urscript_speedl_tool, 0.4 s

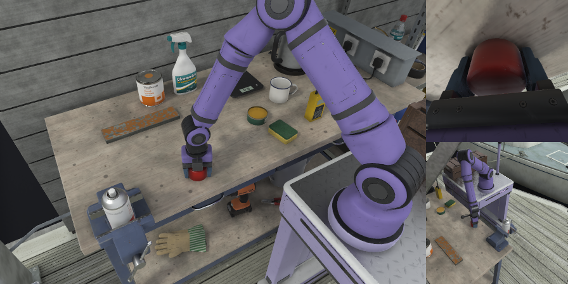R -52 821 692, -1 100 1, 100 0 8, 64. Camera 1737, 0 70 71, 100 0 0

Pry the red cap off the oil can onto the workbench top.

speedl(in_tool([0.001, -0.001, 0.000, 0.00, 0.00, 0.00]), a=5)
rq_move(0)
